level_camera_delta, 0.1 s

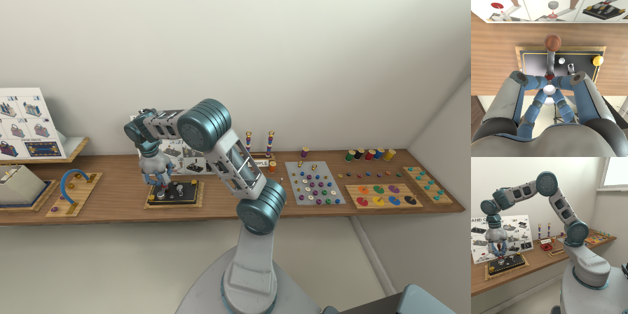R -305 625 490, 0 100 0, 73 0 -69, 18, tips 0 -19 156, 18 0 157, 0 18 156, -18 0 157. Base. Head -43 45. Camera 742, 0 71 71, 100 0 0

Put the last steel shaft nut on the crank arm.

R500508500500500500485t500520489i466500477m500467477r534500477 B500500500
